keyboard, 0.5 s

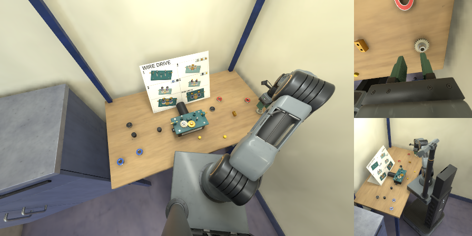R 530 633 459, 0 100 0, 95 0 31, 34. Base. Head 5 60. Camera 716, 0 86 51, 100 0 0

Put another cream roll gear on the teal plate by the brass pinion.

> d22 f20 w6
